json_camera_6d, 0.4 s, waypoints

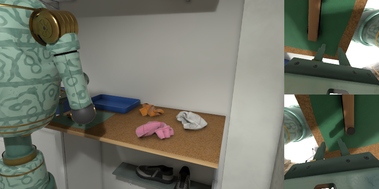R -314 132 1084, -2 97 26, 43 -22 87, 40. L -468 113 1155, -1 97 26, -44 23 -87, 40. Base. Camera 440, 1 -97 -25
{"right": {"position": [-0.314, 0.132, 1.084], "rotation": [-0.900, -0.126, 0.416, 0.435, -0.224, 0.872], "gripper": 0.040}, "left": {"position": [-0.468, 0.113, 1.155], "rotation": [0.900, 0.116, -0.420, -0.436, 0.227, -0.871], "gripper": 0.040}, "base": [0.000, 0.000, 0.000]}

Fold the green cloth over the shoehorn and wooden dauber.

{"right": {"position": [-0.315, 0.154, 1.090], "rotation": [-0.900, -0.127, 0.416, 0.435, -0.224, 0.872], "gripper": 0.040}, "left": {"position": [-0.468, 0.135, 1.160], "rotation": [0.900, 0.115, -0.420, -0.435, 0.227, -0.871], "gripper": 0.040}, "base": [0.000, 0.000, 0.000]}
